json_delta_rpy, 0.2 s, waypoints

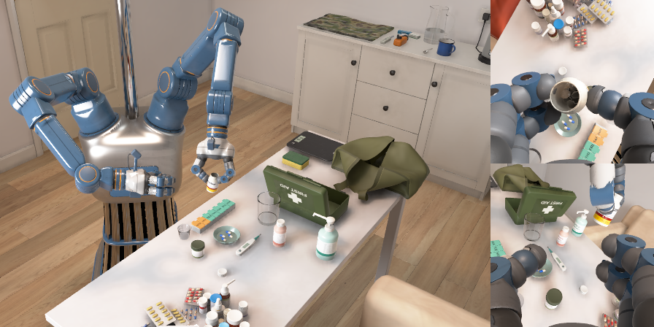R 540 122 265, -6 99 -15, 95 10 29, 48, tips 0 -36 115, 15 35 117, -15 35 117. L 578 255 293, 55 -14 -83, -25 -97 -1, 22, tips 0 23 108, 15 -22 110, -15 -22 110. Camera 1818 139 1108, -84 14 -52, 14 99 3

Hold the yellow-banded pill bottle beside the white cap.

{"right": {"position": {"x": 9.8, "y": 9.9, "z": -2.4}, "rotation": {"roll": 10.3, "pitch": 9.5, "yaw": -8.7}, "grip": 0.44, "thumb": {"thumb_x": 0.0, "thumb_y": -1.7, "thumb_z": 1.2}, "index": {"index_x": 0.0, "index_y": 0.5, "index_z": 0.1}, "middle": {"middle_x": 0.0, "middle_y": 0.4, "middle_z": 0.1}}, "left": {"position": {"x": -5.7, "y": -20.9, "z": 2.0}, "rotation": {"roll": -0.4, "pitch": 0.2, "yaw": -0.4}, "grip": 0.06, "thumb": {"thumb_x": 0.0, "thumb_y": -3.8, "thumb_z": -2.7}, "index": {"index_x": -0.4, "index_y": 3.8, "index_z": -2.3}, "middle": {"middle_x": 1.4, "middle_y": 5.5, "middle_z": -3.0}}}
